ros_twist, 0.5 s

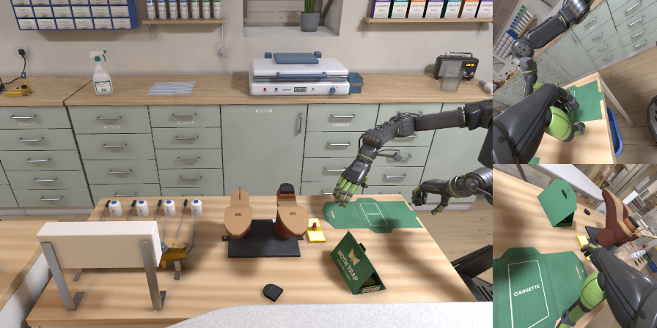R 597 -14 67, 1 0 -100, 72 70 1, 96, tips 15 -35 108, 21 129 109, 4 126 112, -13 126 109, -29 119 90. L 391 102 109, 5 -13 -99, -35 93 -14, 32, tips 15 -23 124, 21 -71 125, 4 -71 125, -13 -71 122, -27 -73 109. Base. Camera 1008 1003 789, -2 -87 -49, -100 2 0

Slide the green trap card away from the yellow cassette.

right_twist: {linear: {x: -0.001, y: -0.002, z: -0.034}, angular: {x: 0.00, y: 0.00, z: 0.00}}
right_gripper: {position: 0.096}
right_thumb: {thumb_x: 0.000, thumb_y: -0.002, thumb_z: -0.003}
right_index: {index_x: 0.000, index_y: 0.000, index_z: 0.000}
right_middle: {middle_x: 0.000, middle_y: 0.004, middle_z: -0.003}
right_ring: {ring_x: 0.000, ring_y: 0.007, ring_z: -0.007}
right_little: {little_x: -0.001, little_y: 0.004, little_z: -0.004}
left_twist: {linear: {x: -0.004, y: 0.000, z: -0.040}, angular: {x: -0.05, y: -0.02, z: 0.02}}
left_gripper: {position: 0.033}
left_thumb: {thumb_x: 0.000, thumb_y: 0.000, thumb_z: 0.000}
left_index: {index_x: 0.000, index_y: 0.000, index_z: 0.000}
left_middle: {middle_x: 0.000, middle_y: 0.000, middle_z: 0.000}
left_ring: {ring_x: 0.000, ring_y: 0.000, ring_z: 0.000}
left_little: {little_x: 0.000, little_y: 0.000, little_z: 0.000}
cmd_vel: {linear: {x: 0.000, y: 0.000}, angular: {z: 0.000}}
